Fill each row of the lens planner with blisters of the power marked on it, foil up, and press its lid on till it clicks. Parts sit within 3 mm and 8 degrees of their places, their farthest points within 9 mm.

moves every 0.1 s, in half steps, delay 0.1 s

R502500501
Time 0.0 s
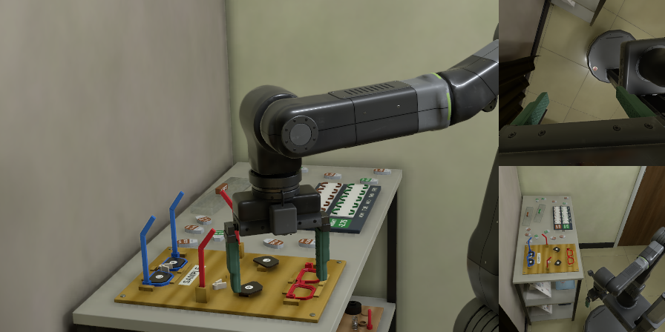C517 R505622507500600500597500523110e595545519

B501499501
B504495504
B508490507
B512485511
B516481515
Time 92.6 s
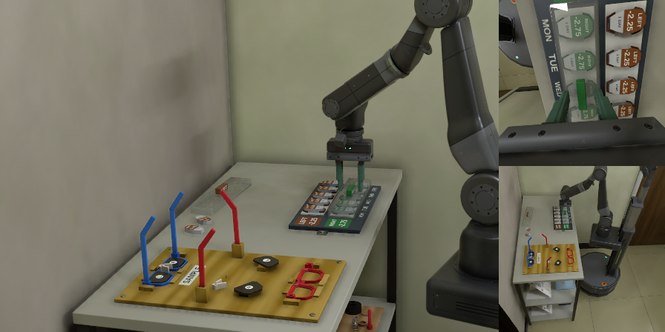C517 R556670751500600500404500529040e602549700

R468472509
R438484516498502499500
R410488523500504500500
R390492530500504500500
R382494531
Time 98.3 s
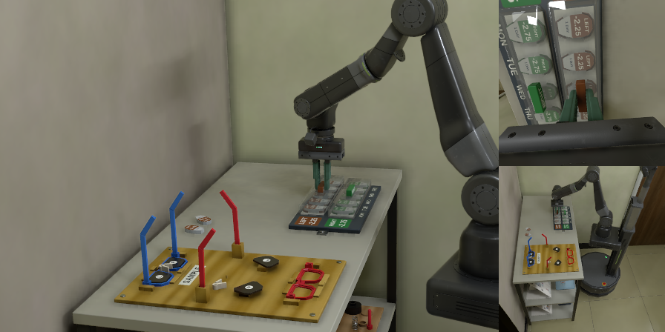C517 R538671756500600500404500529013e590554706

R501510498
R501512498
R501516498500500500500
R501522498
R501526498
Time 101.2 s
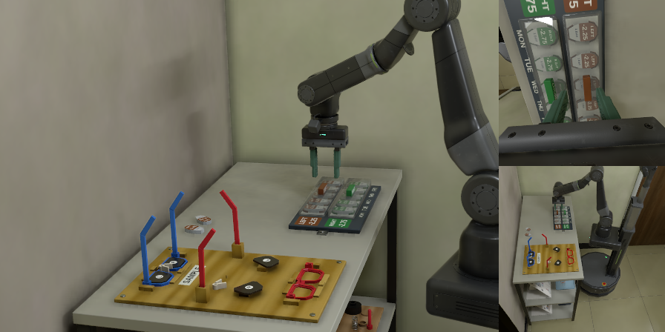C517 R541660753500600500404500529057e598550701

R530434477
R519456484
R510476490
hold
R503498500
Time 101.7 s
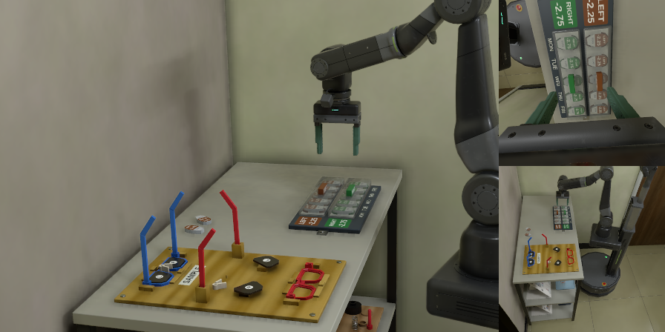C517 R548645748500600500404500529080e611547693

hold
hold
hold
hold
hold
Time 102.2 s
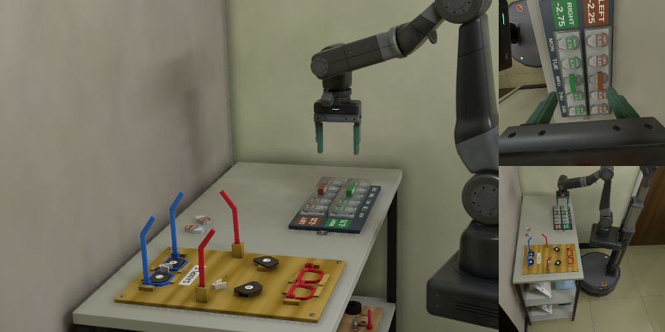C517 R548645748500600500404500529080e611547693

hold
hold
hold
hold
hold
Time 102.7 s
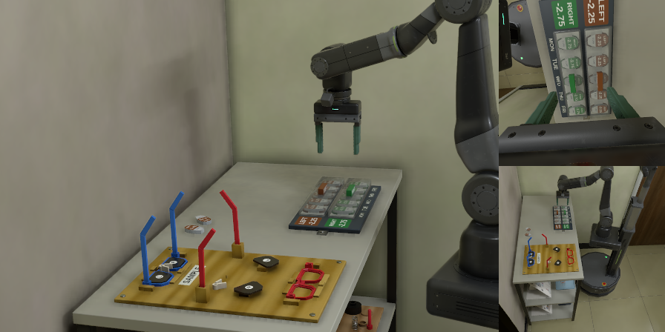C517 R548645748500600500404500529080e611547693

done
